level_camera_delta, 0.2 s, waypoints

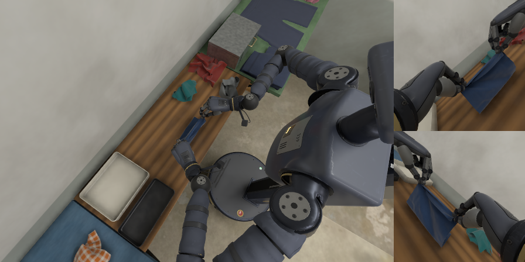R 80 751 390, -55 83 -4, -83 -55 5, 0, tips 15 40 125, 26 48 125, 7 50 127, -10 43 56, -22 42 51. L -16 750 239, -21 83 51, 43 55 -72, 0, tips 15 -41 125, 26 -48 125, 6 -49 126, -10 -43 56, -22 -42 51. Base. Camera 876, 6 92 38, 100 -7 0

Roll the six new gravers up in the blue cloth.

R499499501500500500501t503525490i495489495m498486492r500500500l500500500 L499500500499500500500t502476489i495511495m499512493r500500500l500500500 B500500500
